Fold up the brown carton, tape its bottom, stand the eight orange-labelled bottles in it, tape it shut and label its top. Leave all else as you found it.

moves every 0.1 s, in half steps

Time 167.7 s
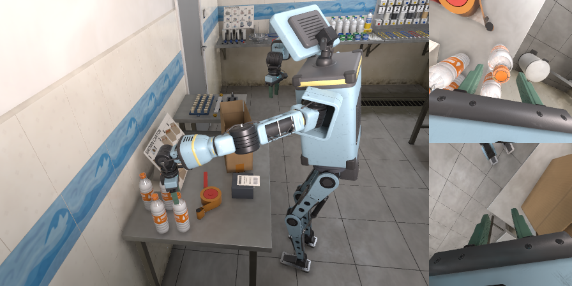C533 R576671626503600498429501430042e621600687 L447706467504600500508500400065e520635463

L500500500500500500460
L500500500500500500460
L500500500500500500465
hold
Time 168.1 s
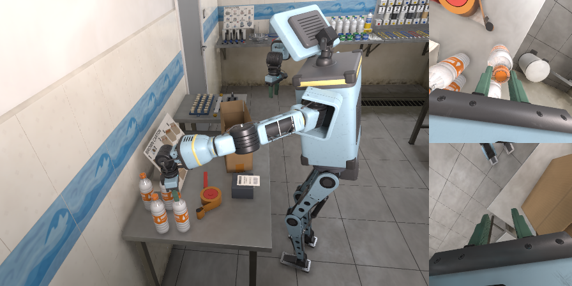C533 R576672626503600498429501430042e621600687 L447706467504600500508500400031e520635463

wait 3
L500500500500500500490
hold
hold
L501454502
L502410508
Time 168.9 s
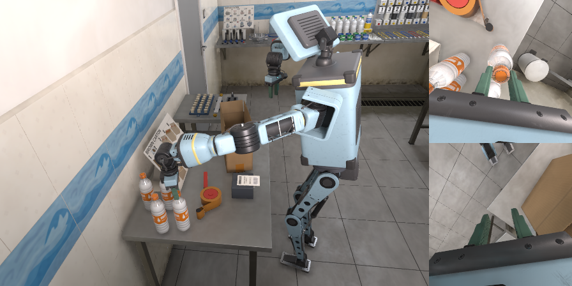C533 R576672626503600498429501430042e621600687 L447700467504600500508500400031e521634462

L507386521e514448483
L516392533500500500500e516450487
L521396539
L522398545
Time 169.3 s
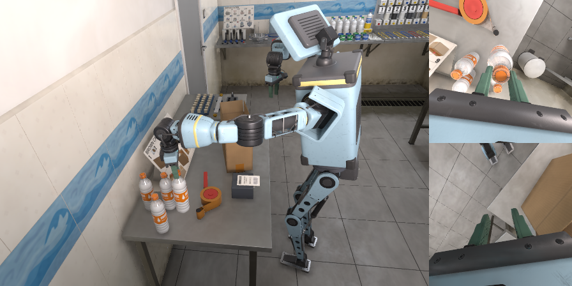C533 R576671626503600498429500430042e621600687 L450677474503600500508500400031e524624459

L524406548
L523404551
L525404550e507464505
L525404550e506462511
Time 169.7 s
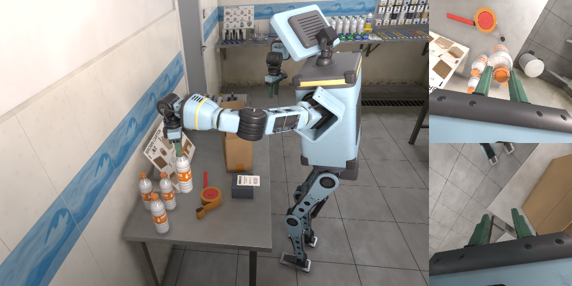C533 R576672626503600498429501430042e621600687 L456657484504600500508500400031e526617459

L527404549500500500500e501462515
L525404550e503456521
L526408552
L528408555
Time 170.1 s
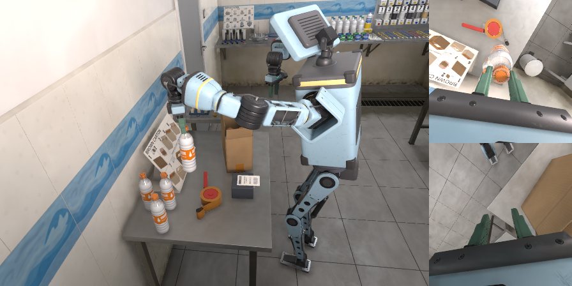C533 R576671626503600498429500430042e621600687 L462637495504600500508500400031e526608463

L533424564500500500500
L538432573
L542446582e503466526
L548462588e501468527
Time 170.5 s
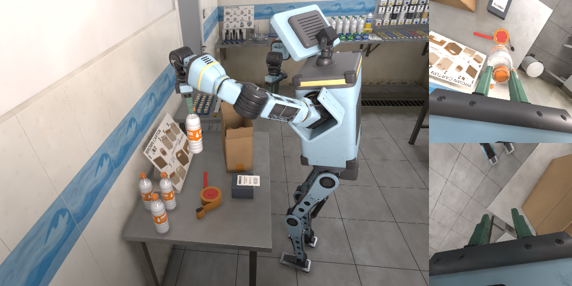C533 R576671626503600498429501430042e621600687 L470624511504600500508500400031e526601469

L551478593e498476526
L549490594e497482527
L549496594500500500500e493482533
L550498596e495480537
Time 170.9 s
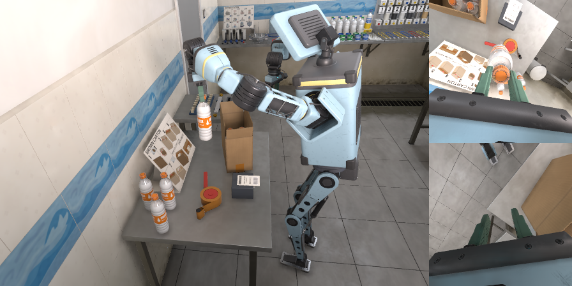C533 R576672626503600498429501430042e621600687 L481623532504600500508500400031e525596475

L552498595e495482544
L552496595e495478549
L551496593498500501500e498480554
L549494594e499476557
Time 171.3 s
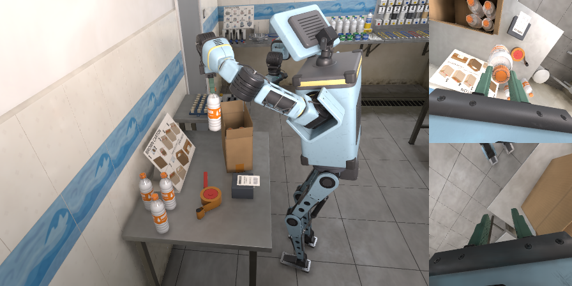C533 R576672626503600498429501430042e621600687 L492623552503600500508499400031e524592485

L550498596e501478564
L552496595e504478566
L552500595500500500500e504482571
L549496594e506484574
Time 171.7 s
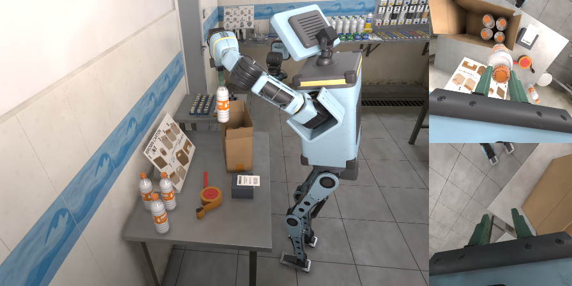C533 R576672626503600498429501430042e621600687 L503623573504600500508500400031e525588500

L550496596e511486578
L552496595e515490581
L552496595e520490582
L551498593e525492587
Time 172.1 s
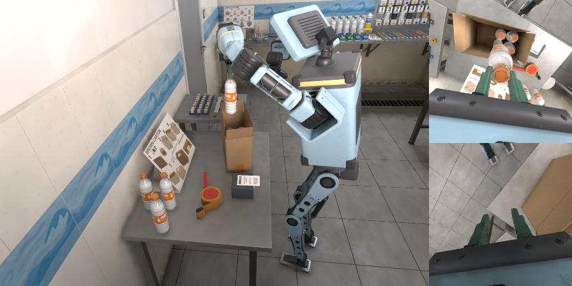C533 R576672626503600498429501430042e621600687 L514623594504600500508500400031e527585518

L551500593e529496587
L547500586e531500581
L529502553
L510496518
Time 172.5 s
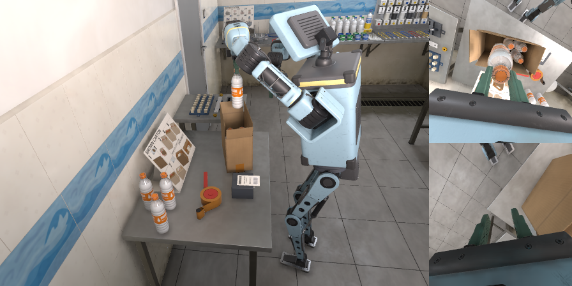C533 R576672627503600498429500430042e621600687 L522624609504600500508499400031e533585534

hold
hold
hold
hold
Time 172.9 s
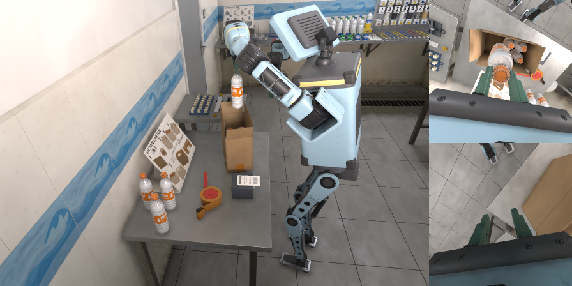C533 R576672626503600498429501430042e621600687 L522623608504600500508500400031e533585534

hold
L500496500
hold
hold
hold
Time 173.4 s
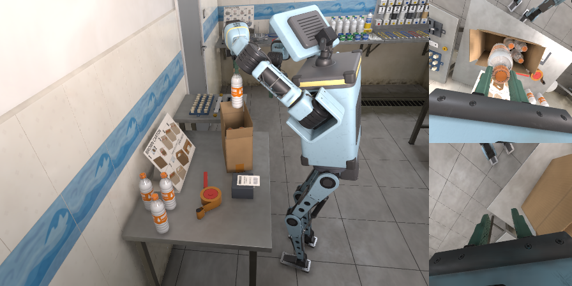C533 R576672626503600498429501430042e621600687 L522623609504600500508500400031e533585534

L505540502
L508584502
L512602500500500500500e475526491
L515596503
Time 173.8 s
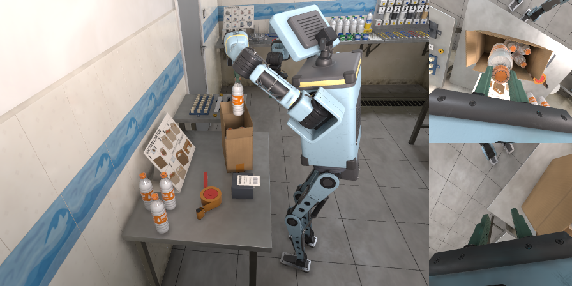C533 R576672626503600498429501430042e621600687 L523638609503600500508500400031e528590532

L515596503
L513602502
L507596501e482534510
L504596500e485534510
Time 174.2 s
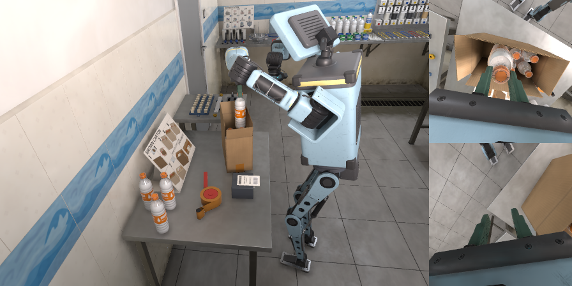C533 R576672626503600498429501430042e621600687 L525660610503600501508500400031e524597533

L502598499e485538515
L502598499e485542515
L502598499e486544517
L502598499e489546517
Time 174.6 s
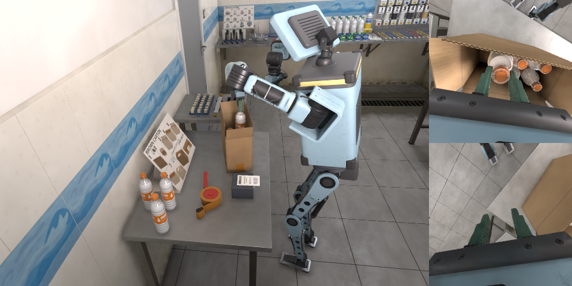C533 R576672626503600498429501430042e621600687 L526682610503600501508500400031e520606535

L502600499e490550519
L502592499e493548520
L501570497e494538515
L500544500500500500511e499522510
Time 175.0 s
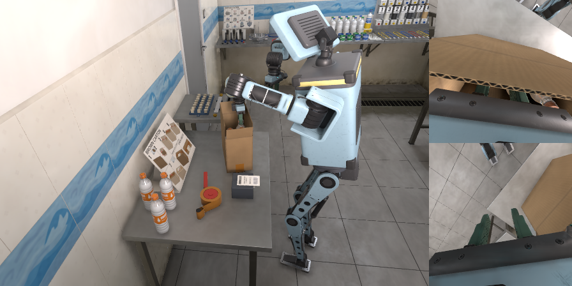C533 R576672626503600498429501430042e621600687 L526703610503600500508500400031e519616539

L500518500e500510504
hold
hold
L500494500
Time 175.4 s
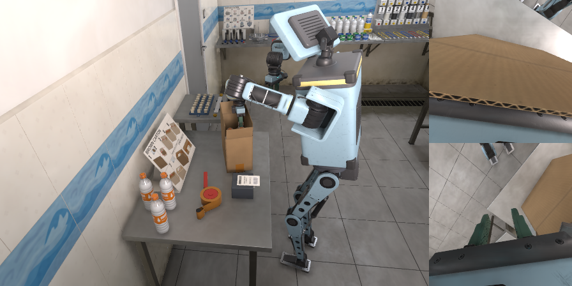C533 R576672626503600498429501430042e621600687 L526705610503600500508500400042e519617540

L498456501
L498412501
L500392500
L502392499e513444482
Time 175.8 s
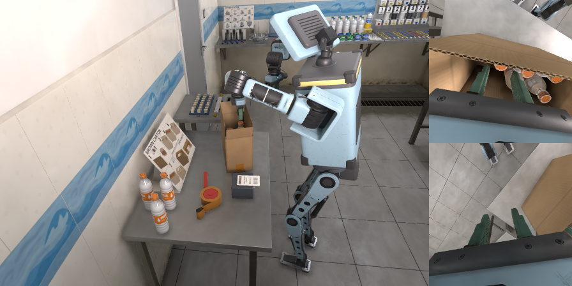C533 R576672626503600498429501430042e621600687 L525689610503600501508500400042e519610537

L500394500e516444484
L500400500e516452487
L500438500
L500478500
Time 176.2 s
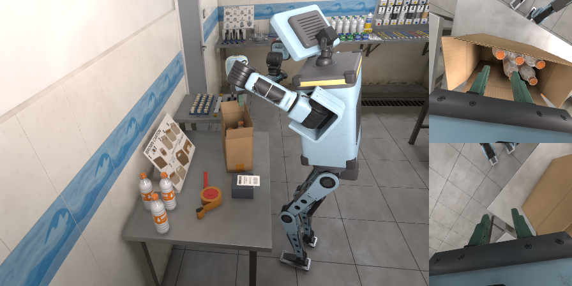C533 R576672626503600498429501430042e621600687 L526670610503600501508500400042e522601534

hold
hold
hold
B501505492
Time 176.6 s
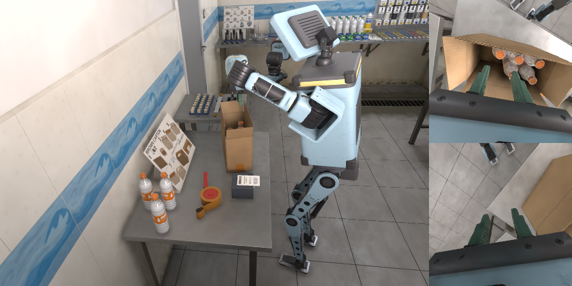C533 R576672626503600498429501430042e621600687 L526670610503600500508500400042e522600534

B503513480
B504521467
B505527459
B506528456
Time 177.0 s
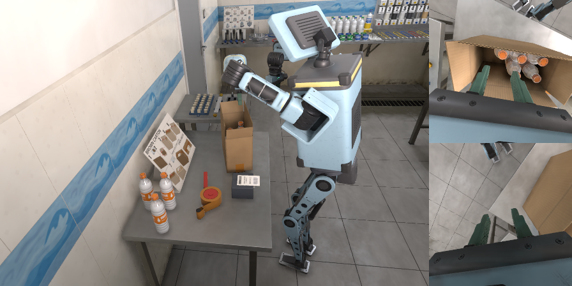C533 R577672624502600498423500436042e627600680 L525670612503600500500500400042e515601537

B506525460
B504519469
B502511482
hold
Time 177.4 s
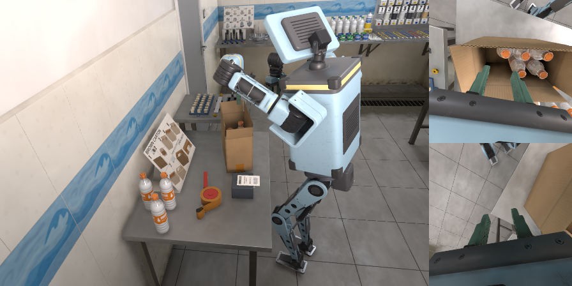C533 R577672621502600498417501444042e633600673 L525670614504600500490500401042e508601540

hold
hold
hold
hold
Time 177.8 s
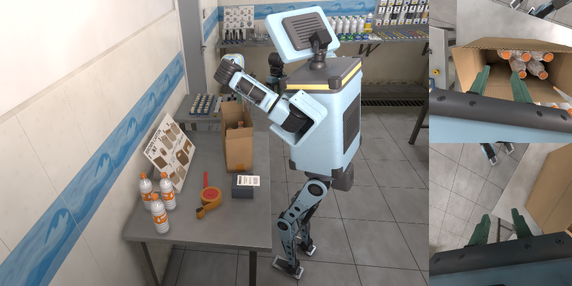C533 R578672622502600498417500444042e633600673 L525670615503600500490500400042e508601540

hold
hold
L500500500
hold
hold
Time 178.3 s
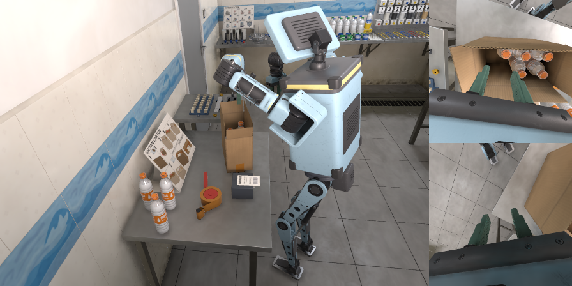C533 R578672622502600498417501444042e633600673 L525670615503600500490500400042e508601540

L469500464499526503523
L438500429501552506500
L421500411501564506500e454502409
L422500413499564507500e463504411
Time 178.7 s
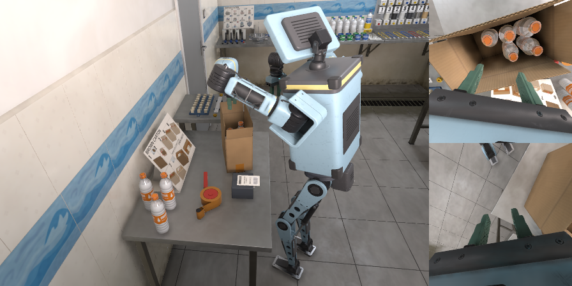C533 R577672621502600498417501444042e633600673 L512670600499600500455499411065e501601528

L424500416498564508500e467510411
L424498416497564506500e473512410
L425500413494564506500e479514411
L425500413495564507500e484516413
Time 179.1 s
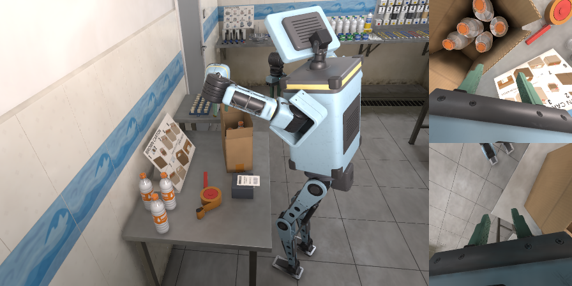C533 R578671622502600498417500444042e633600673 L496670581493600499419494442065e495604508

L425502413493564508500e488520415
L424498416492562507500e494518414
L424498416490562508500
L423500414490564508500
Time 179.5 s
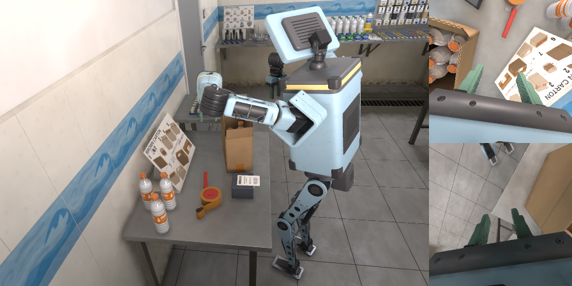C533 R578672622502600498417500444042e633600673 L480670563486599499402486485065e494608489

L426500415489564506500
L426500415488564507500e511522428
L426500415488564507500e515518432
L426500415488562507500
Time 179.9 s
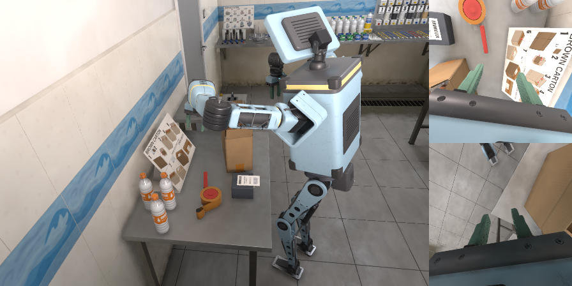C533 R578671622502600498417500444042e633600673 L464670544481598499407482532065e496614473

L424504416486562508500
L426512415483562507500
L426516415483562507500
L427524417483562507500e516522459
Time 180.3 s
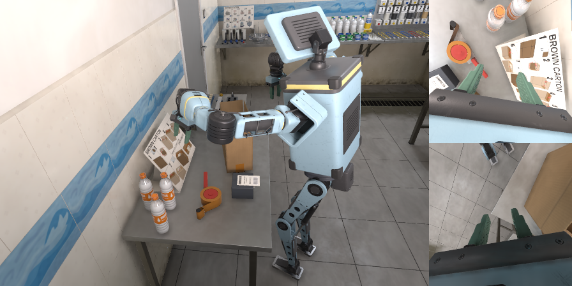C533 R578672622502600498417500444042e633600673 L448672526474597498432484572065e500620461

L428532419482562505500
L430536422482562505500
L433542423481562506500
L436550425481560506500
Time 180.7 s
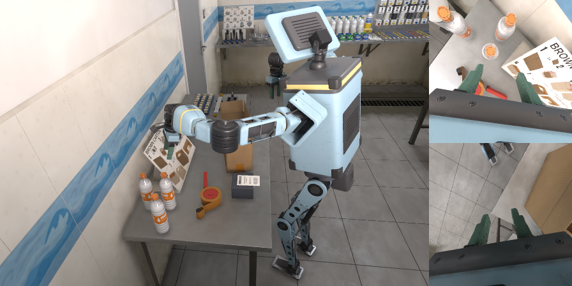C533 R578672622502600498417500444042e633600673 L433681509469595497472493596065e503625454

L450568443484548504500
L468580463489532504500
L484554484495516503500
L495518496498506501500
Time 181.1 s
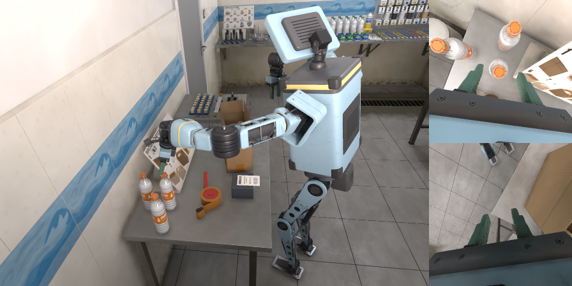C533 R577672622502600498417501444042e633600673 L426693501466594497492500600065e503630453

L501500502
hold
L501504502
L502524504
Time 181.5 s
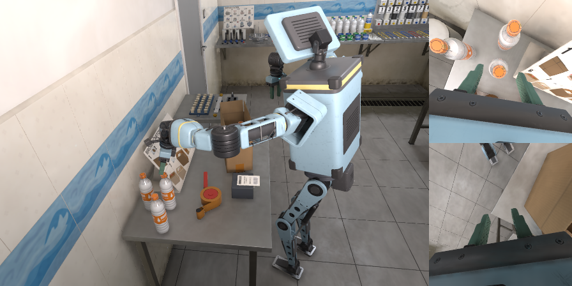C533 R578672622502600498417501444042e633600673 L427694502466594497492500600065e503630453

L504544503
L503556501
L501552502
L500532500
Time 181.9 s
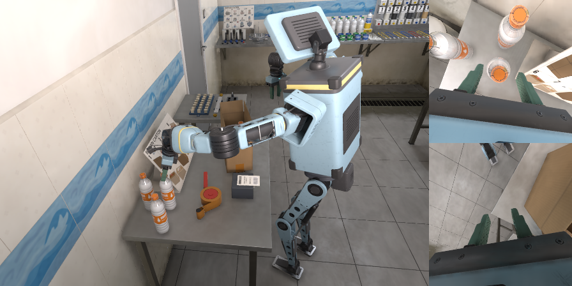C533 R578672622502600498417501444042e633600673 L427705502466594497492500600065e502632455

hold
hold
L500500500501500502460
L500500500500500500460
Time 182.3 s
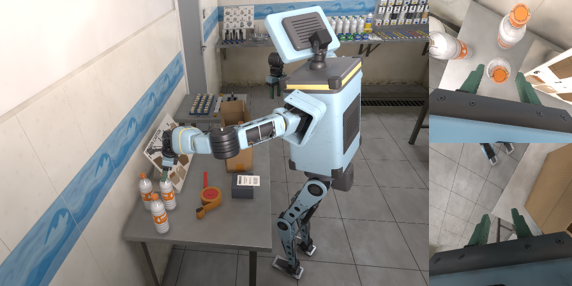C533 R578672622502600498417501444042e633600673 L427706502466594497492500600054e502632455

L500500500500500500462
hold
hold
hold
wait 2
